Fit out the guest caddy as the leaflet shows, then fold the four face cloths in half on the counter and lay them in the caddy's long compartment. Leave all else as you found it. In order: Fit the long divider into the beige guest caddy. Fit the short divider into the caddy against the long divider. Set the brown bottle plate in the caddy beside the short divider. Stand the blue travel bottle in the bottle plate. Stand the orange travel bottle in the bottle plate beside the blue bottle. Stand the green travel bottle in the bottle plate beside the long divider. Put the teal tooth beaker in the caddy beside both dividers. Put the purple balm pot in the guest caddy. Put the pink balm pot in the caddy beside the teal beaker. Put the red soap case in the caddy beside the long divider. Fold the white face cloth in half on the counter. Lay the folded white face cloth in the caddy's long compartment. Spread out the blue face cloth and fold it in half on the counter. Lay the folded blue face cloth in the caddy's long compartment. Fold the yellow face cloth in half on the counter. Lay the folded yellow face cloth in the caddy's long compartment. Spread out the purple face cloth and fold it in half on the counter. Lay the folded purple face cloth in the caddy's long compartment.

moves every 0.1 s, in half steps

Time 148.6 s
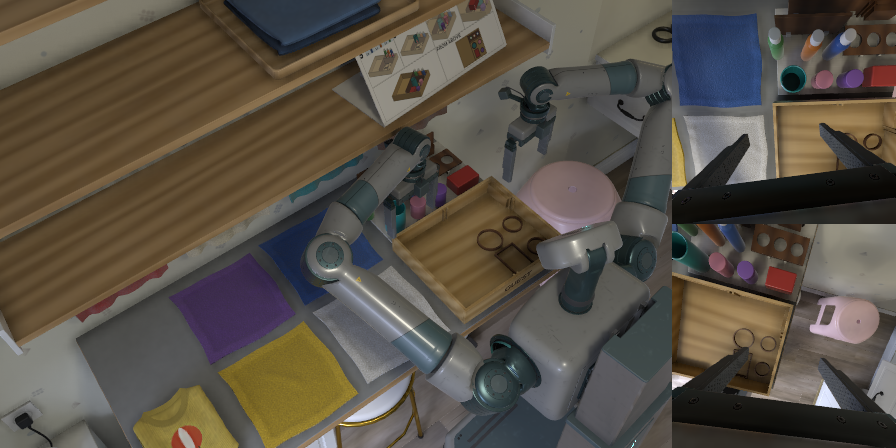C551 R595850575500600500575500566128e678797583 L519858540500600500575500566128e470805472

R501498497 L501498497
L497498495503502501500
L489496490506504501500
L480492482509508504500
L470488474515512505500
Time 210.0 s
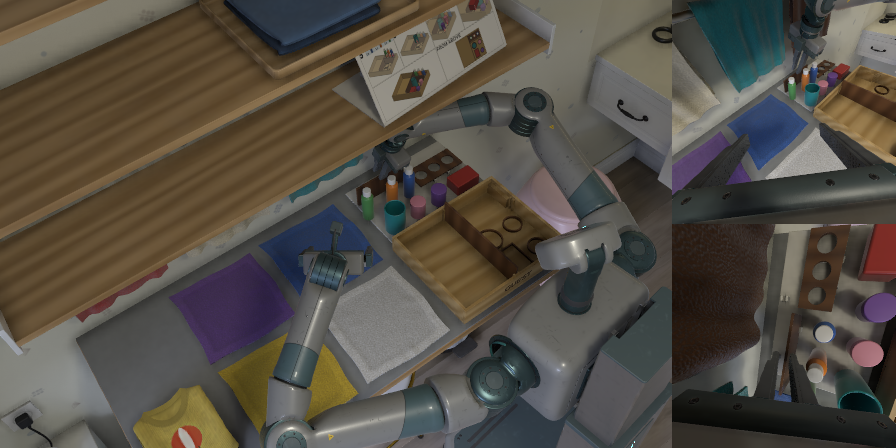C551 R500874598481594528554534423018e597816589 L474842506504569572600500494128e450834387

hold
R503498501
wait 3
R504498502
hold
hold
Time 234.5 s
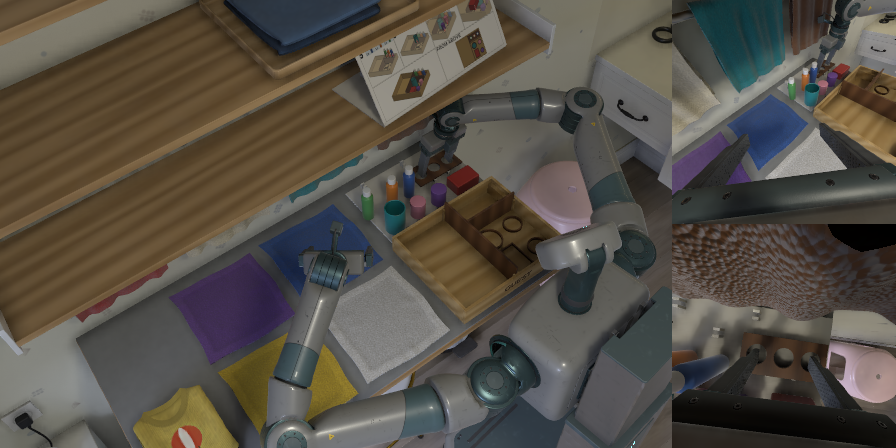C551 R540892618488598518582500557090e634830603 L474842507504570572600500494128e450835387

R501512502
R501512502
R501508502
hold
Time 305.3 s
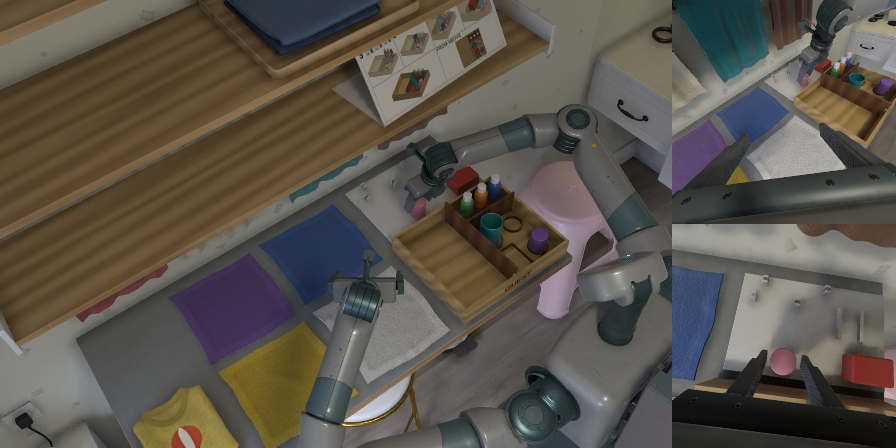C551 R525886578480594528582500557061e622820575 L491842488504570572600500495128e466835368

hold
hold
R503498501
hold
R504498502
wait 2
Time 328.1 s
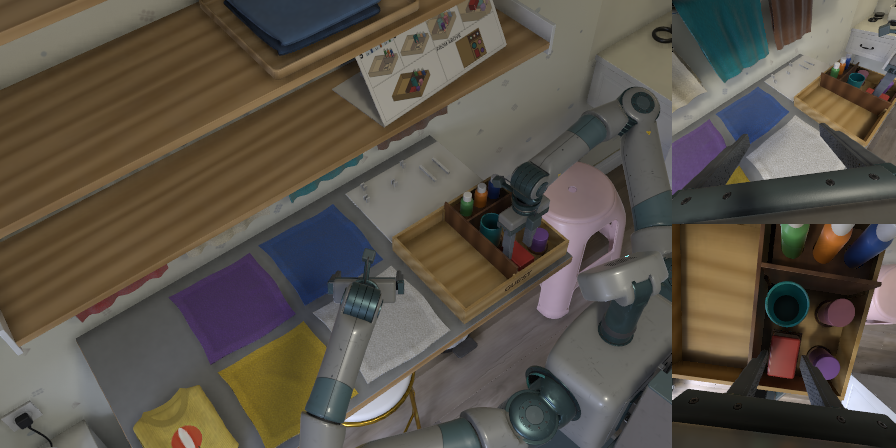C551 R587882531500600500582500557060e657812579 L491842488504570572600500495128e466835368

R500436496e502464485
R495436489500500500497
R487444475
R478452464500500500497
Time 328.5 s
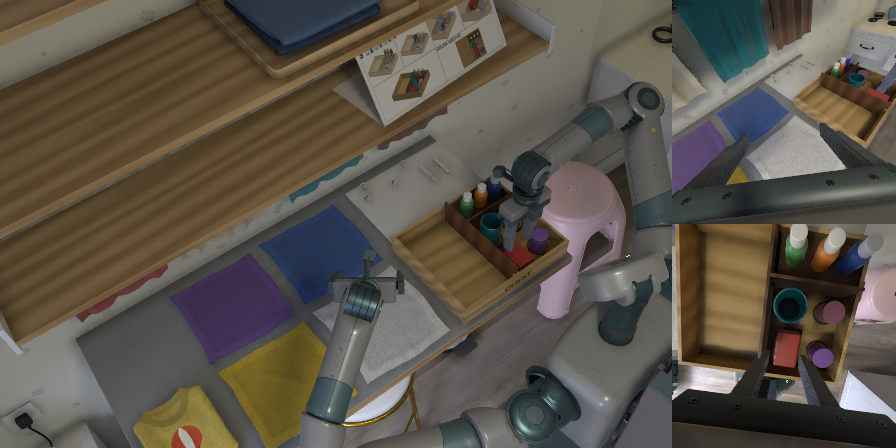C551 R585872529500600500582500557051e657806576 L491842488504570572600500495128e466835368

R475460459
R476466461500500500497
R482472467
R487480475
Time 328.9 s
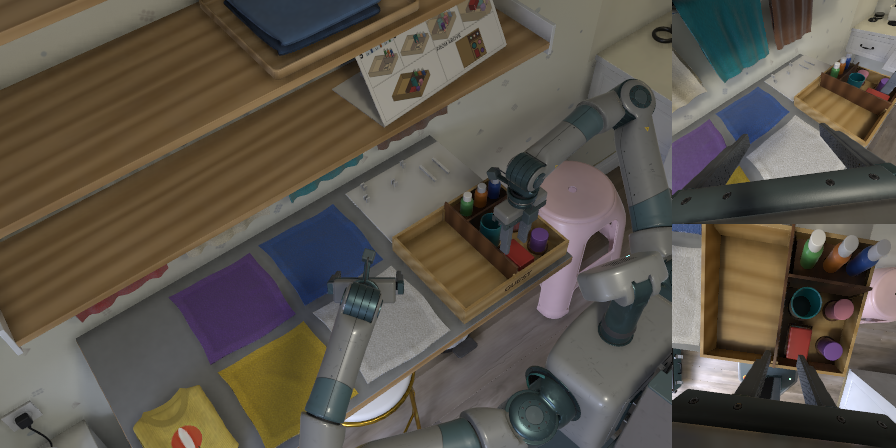C551 R581867523500600500582500557048e650800573 L490842487504570572600500495128e466835368

R493488485
R498494492
hold
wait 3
L504498500 B500501500
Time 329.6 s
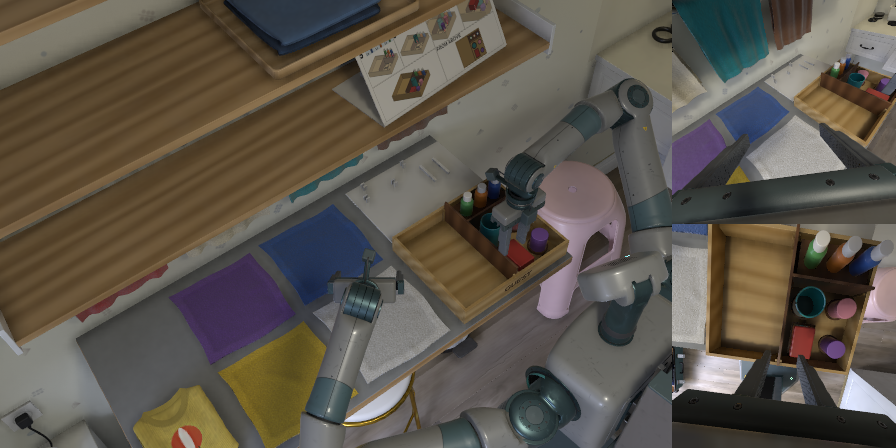C551 R580866521500600500582500557048e648799572 L491842488504569572600500495128e466835368

L506498501 B500502499
L508498502 B501503499
L510498501 B501504499
L511498503 B501505499
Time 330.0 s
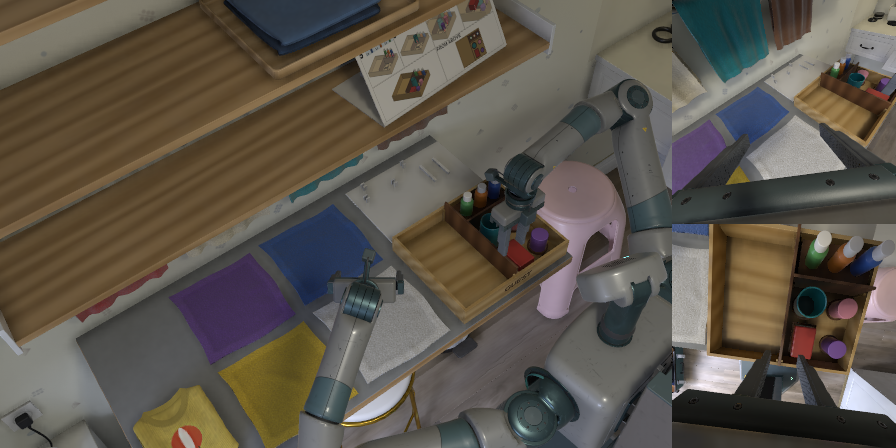C551 R579866521500600500582500557048e647799572 L490842488504570572600500494128e465834368

L514498503500498500500 B501506498
L515498502 B501507498
L518498503 B501509498
L519498505 B502510497
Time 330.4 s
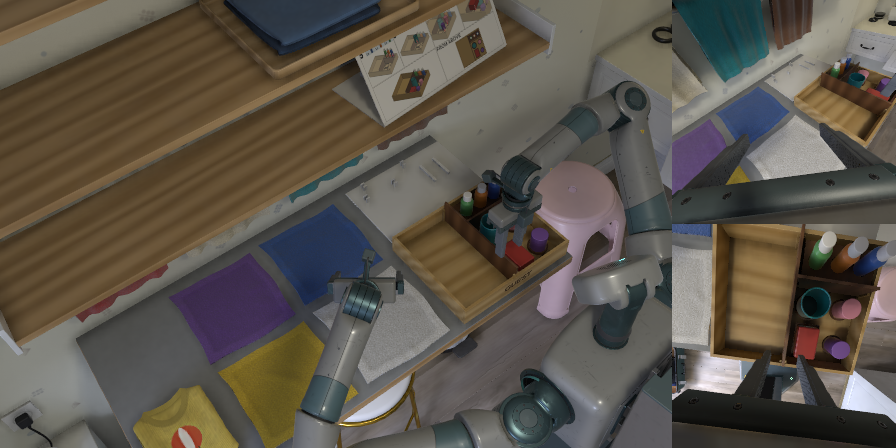C551 R577866520500600500583500556048e645799570 L490842487504570572600500495128e462834369

L519498505 B502510497
L520498506500498500500 B502511497
L526498508 B502512497
L528496507 B503513496
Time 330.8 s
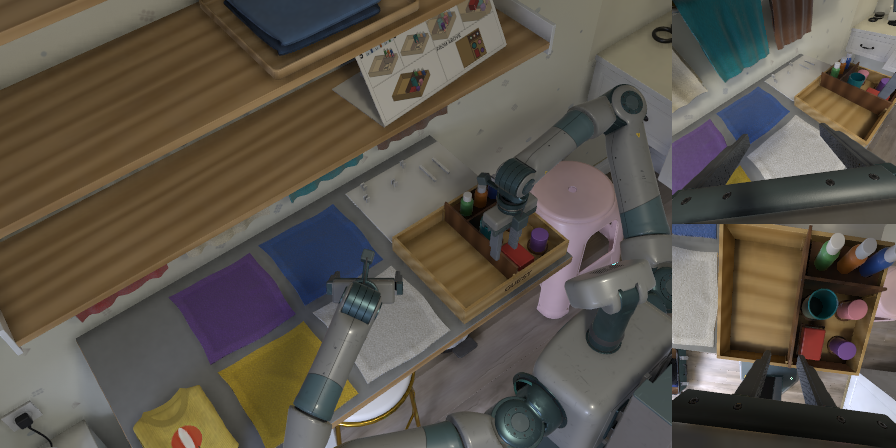C551 R574866517500600500583500556048e643799567 L490841487504570572600500495128e456833370

L528498507500498500500 B503513496
L526498508 B502514496
L529498508500498500500 B502514496
L530498507 B503515496
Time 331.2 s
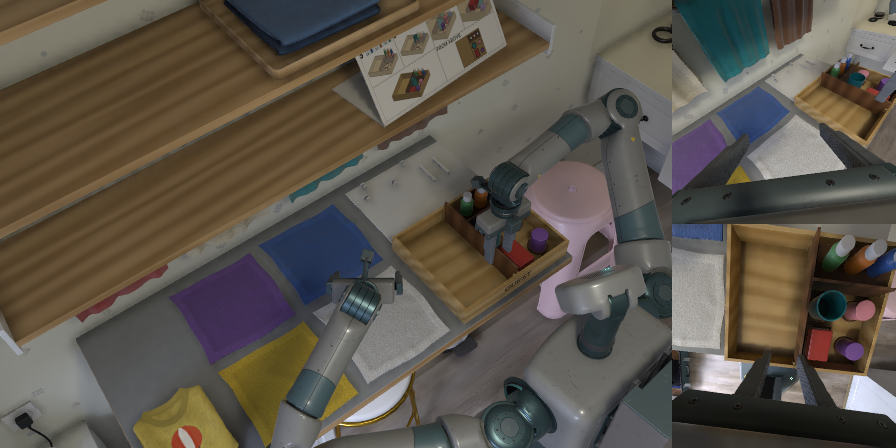C551 R570866515500600500584500555048e639799564 L490842487504570572600500495128e450831372

L531498509500498500500 B503516496
L531500512500498500500 B503516495
R502498499 L531498509500498500500 B503516495
L534498510500498500500 B503517495
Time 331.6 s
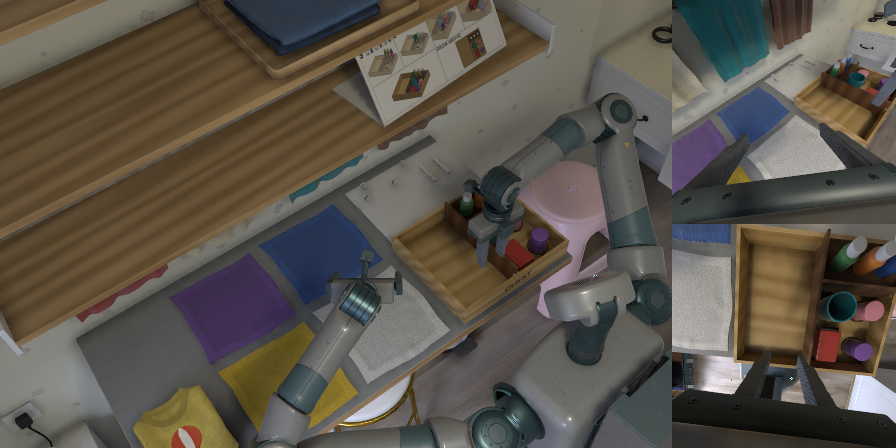C551 R565866512500600500584500553048e635799560 L490842487504570572600500494128e443829376

L534498510500498500500 B503517495
L534498510500498500500e501480528 B503517495
L534498510500498500500 B503517495
L534498510500498500500 B503518495
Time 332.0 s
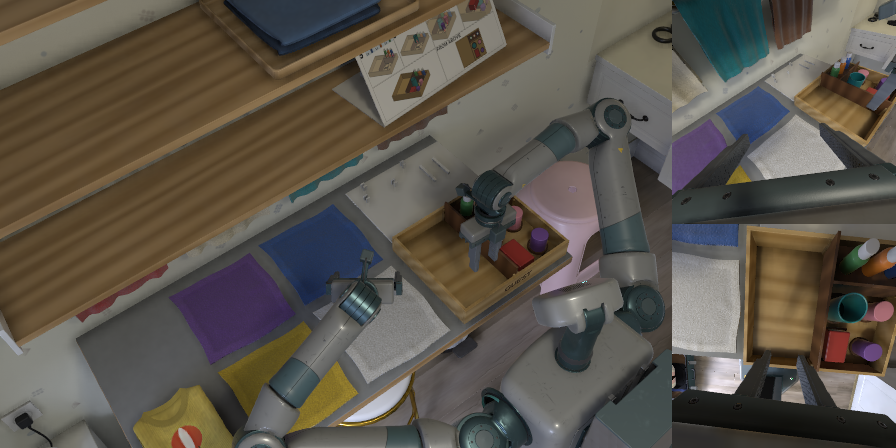C551 R560865509500600500585500552048e631799556 L490842487504570572600500494128e436826379

L534498510500498500500 B503518495
L533498508500498500500 B503517496
L534498510500498500500 B503516496
L534498510 B503516495
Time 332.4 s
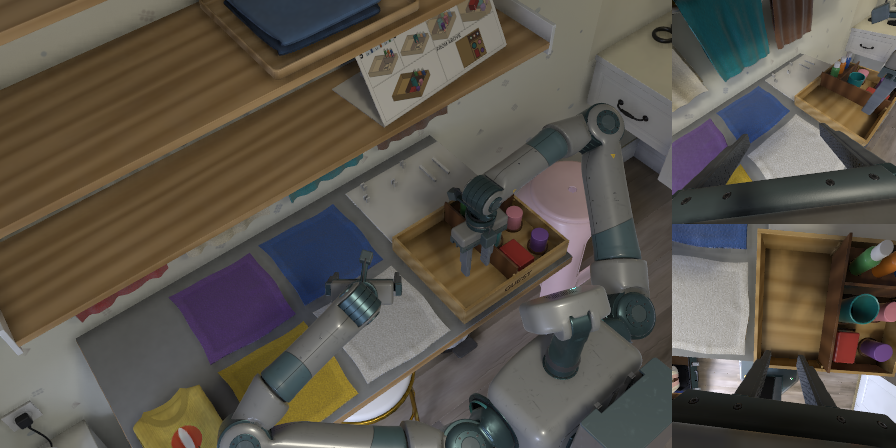C551 R555865506500600500586500551048e626799552 L489842487504570572600500494128e430823383

L534498510500498500500 B503516495
L531498509500496500500 B503516495
L530498507 B503516496
L529498508 B503515496
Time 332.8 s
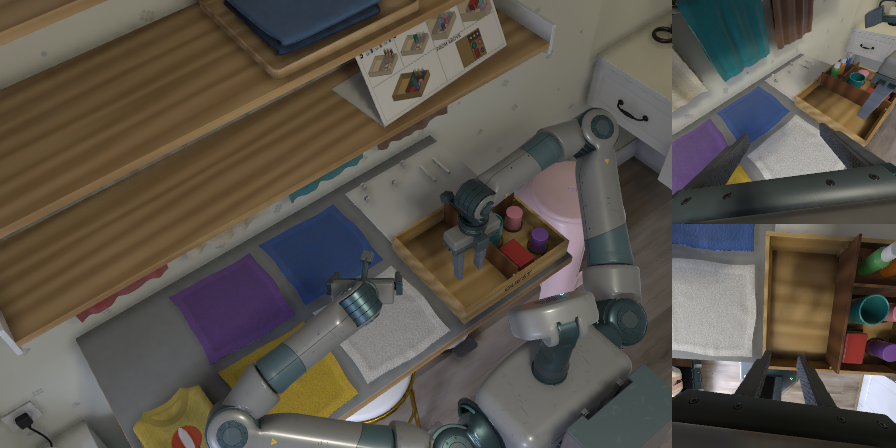C551 R551865504500600500587500550048e622799549 L490841487504570572600500495128e424820388

L528498507 B503514496
L528498507500498500500 B502513496
L528498507 B502513496
L525498506 B502512497
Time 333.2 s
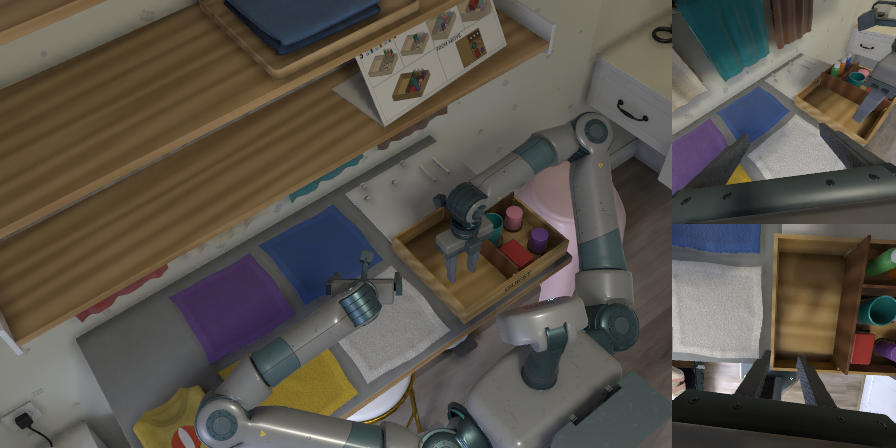C551 R546866502500600500587500549048e618799546 L490842487504570572600500495128e420817393

L522498505 B502511497
L520500506500498500500 B502510497
L519498505 B502509497
L519498505 B502508498
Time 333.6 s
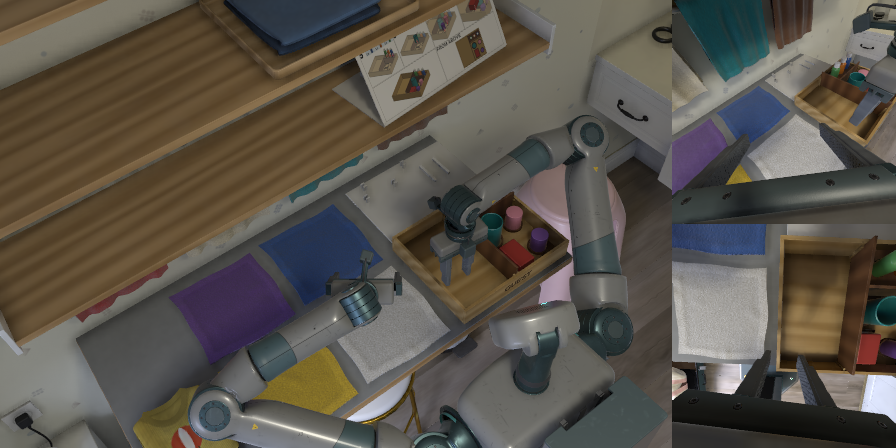C551 R543865500500600500588500548048e616799544 L490842487504570572600500495128e417815396

L517498504e507488512 B501507498
L514498503 B501506498
L513498502 B501505498
L510498501 B501505499
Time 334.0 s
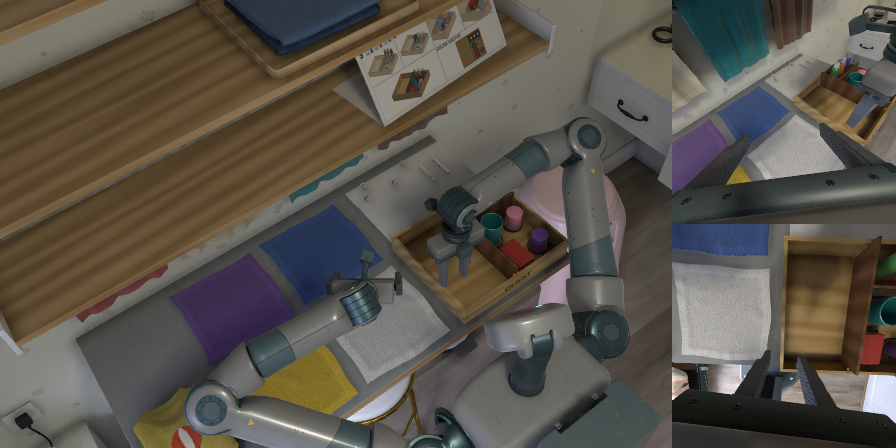C551 R541865499500600500588500548048e614799542 L490841487504570572600500494128e416813398

L508500502501498502500
L504498500 B500502500
hold
L504498500500500500500
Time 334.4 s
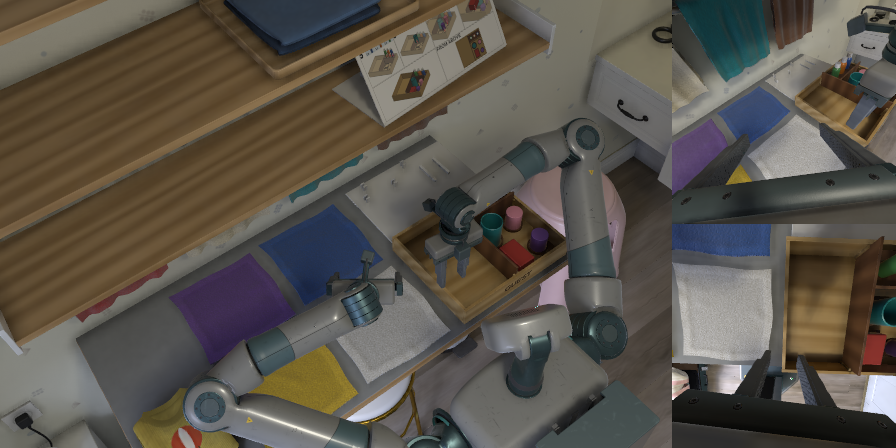C551 R540865499500600500588500547048e613799542 L490841487503569572600501495128e415812399

hold
hold
hold
hold
R500500496 L499502503497498499500
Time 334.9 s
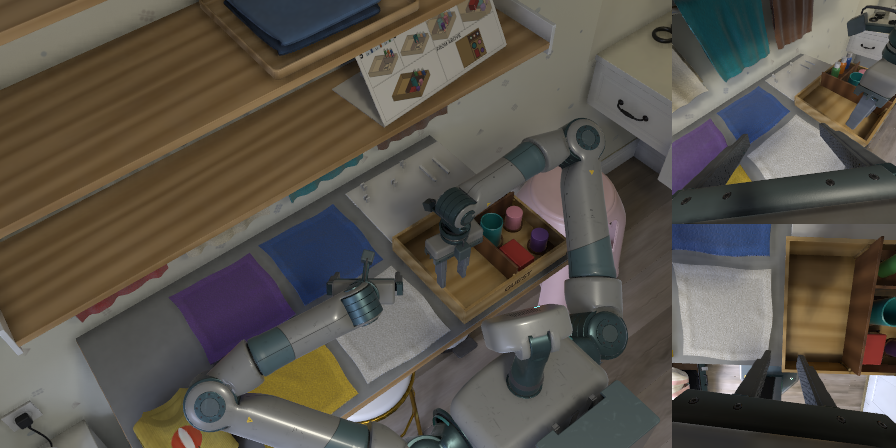C551 R540866499500600500588500547048e613799542 L490842487503569572600500495128e415812399

R498504492500498500500 L498508508493494500492
R494508487 L496516517487490498500
R491512482500496500500 L493522523482488497486
R488514477500496500500 L492528529478484495500
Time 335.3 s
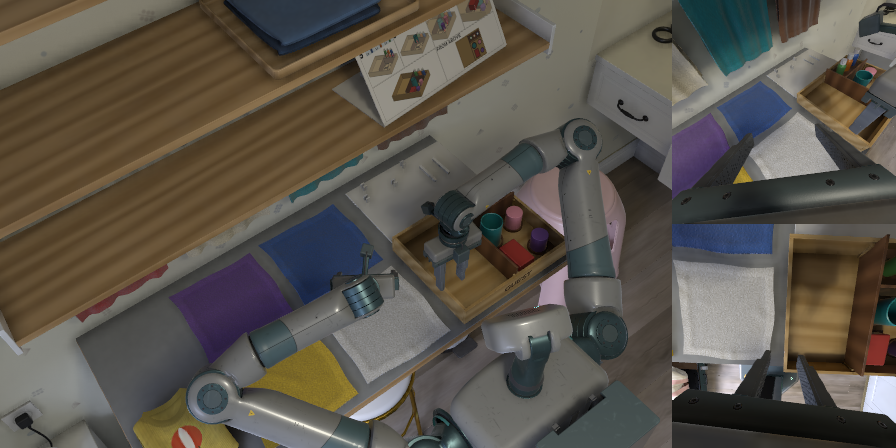C551 R539867497500600500587500548048e611799542 L489844489501574567600499500113e417811403

R484516474500494500500 L489532532475482494492
R484518474 L489534535474480495500
R484518474500494500500 L490534537474480495493
R486518473501494502500 L490534537472480496500
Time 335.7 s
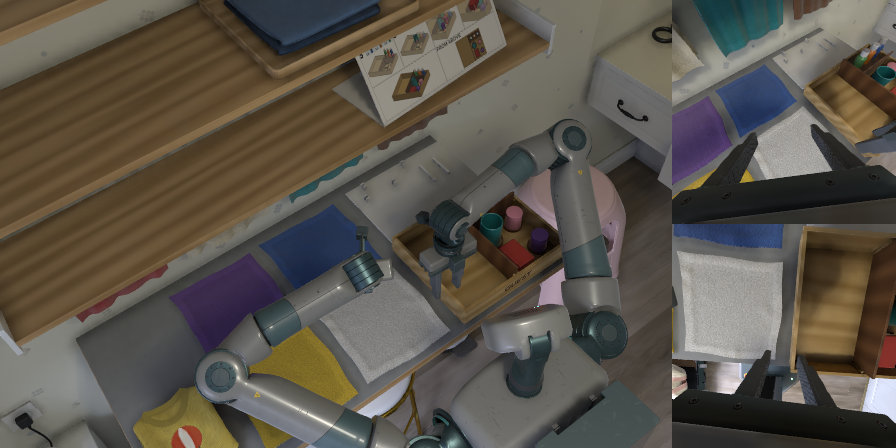C551 R536870493501600500586499551048e605799542 L487850496497584555599496511098e420811413

R485518472501494502500 L489534535474480495493
R485518472501494502500 L489534535474480495500
R483518473500494500500e465500496 L489534535474480495492
R483518473 L489534535474480495500
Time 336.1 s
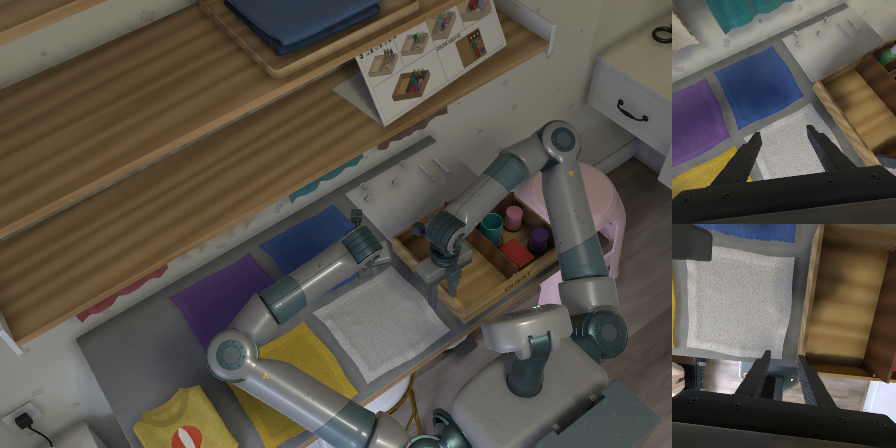C551 R533873488500600501584500554048e599799541 L485856502494592540597496523083e424811423

R484518474498496501500 L489534535472480496493
R487520475498496501500 L490532534474480495500
R489524479500496500500 L493532535474480495492
R494528483500496500500 L498536534474480495500e533510557
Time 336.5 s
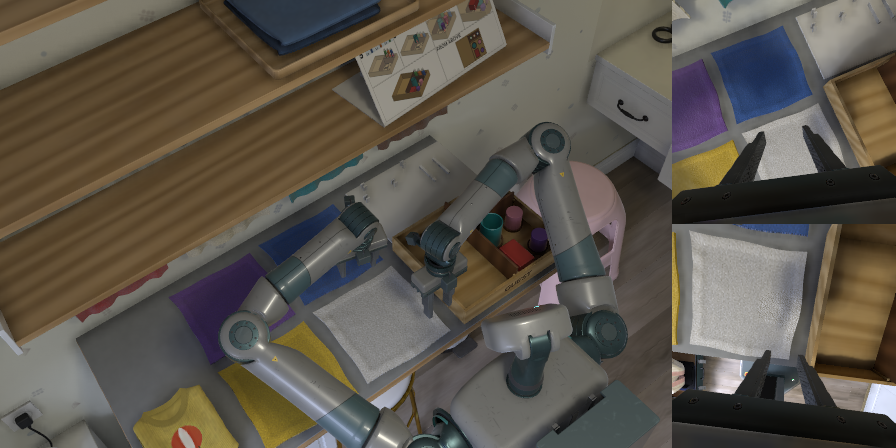C551 R531877485500600500583500556048e593800540 L483862508493597523594498535068e429812433

R496530486 L508540535475482494493e537512560
R498532489 L526548535480482494500
R498532492 L545556536484482493493
R498534492 L557562535489482493500
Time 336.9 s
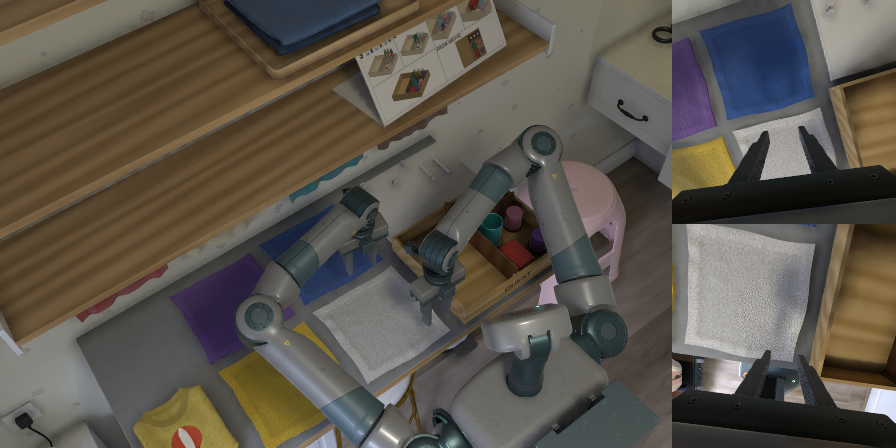C551 R530883483500600500582500557048e590802541 L486870515496600509589500546054e436815444

R500534493 L562564537490482495492
R499534491e486516504 L561564535490482495500
R499534491 L559566532490484495500
R498530492 L547566523492488495500
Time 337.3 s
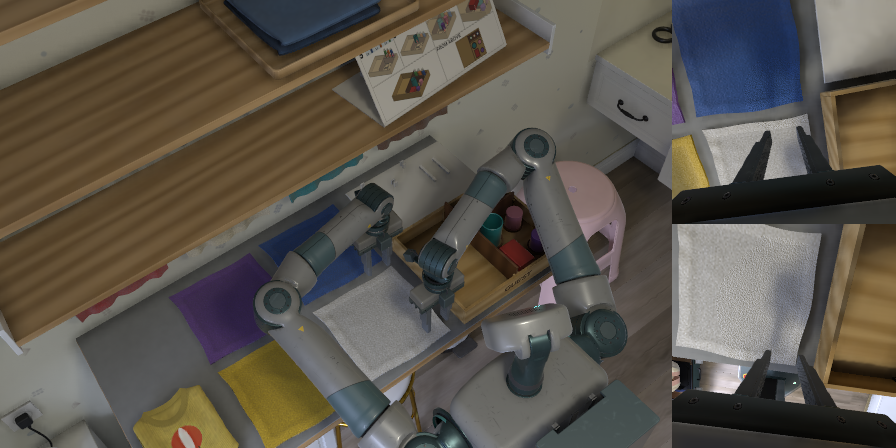C551 R530888482500600500582500557048e587805541 L495880520498600502584500554046e444821455

R500528493 L533566515
R499522494 L519556507
R500516496 L511542503502500499500
L507524500
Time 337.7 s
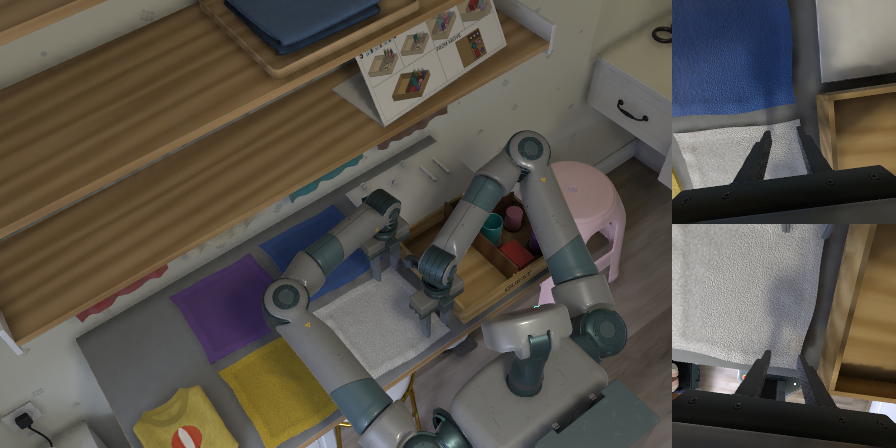C551 R529893481500600500582500557048e585807542 L501892524500600499582501557046e446827459

R501502497
hold
hold
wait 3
R499498498 L498496497
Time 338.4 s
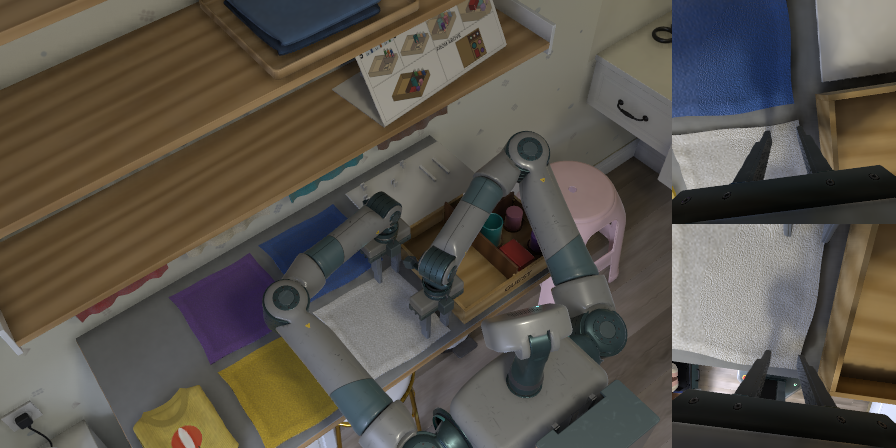C551 R529894481500600500582500557048e585808542 L501894524500600500582500557046e446828459

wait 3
R501500497
hold
hold
L499500498
R501502497 L501502497
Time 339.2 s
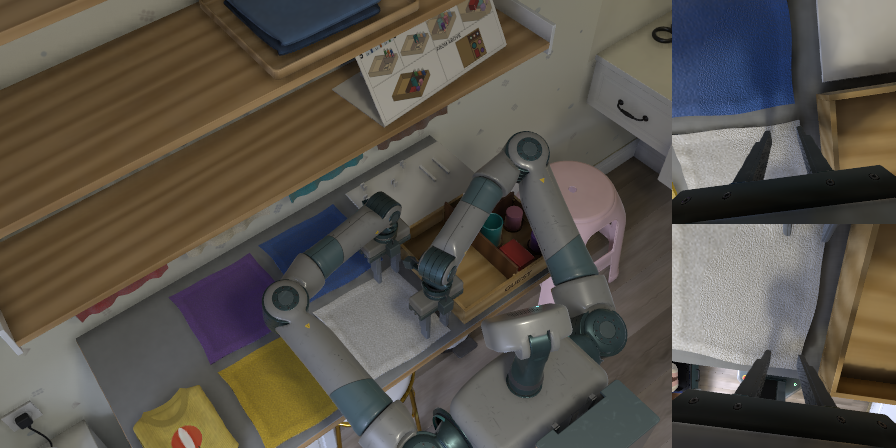C551 R529894481500600500582500557048e584808542 L501894524500600500582500557046e446828459

R501504497 L501504497
R499504498 L501506497
R499504498 L499506498
R501504497 L499506498
